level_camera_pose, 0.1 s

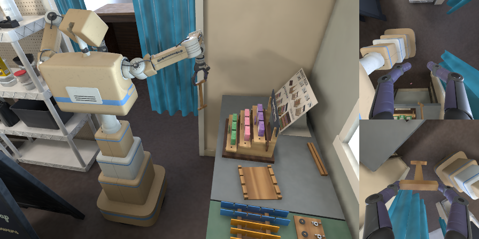R 82 754 1303, -1 100 -1, -80 -2 -59, 74, tips 0 -46 146, 0 44 147. L -563 645 1429, 0 100 0, 20 0 98, 34, tips 0 26 146, 0 -25 147. Base. Camera 1813, -5 64 77, 100 8 0
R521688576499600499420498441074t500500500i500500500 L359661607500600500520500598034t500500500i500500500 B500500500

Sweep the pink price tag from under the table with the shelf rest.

R519696574500600499427500432059t500523497i500468494
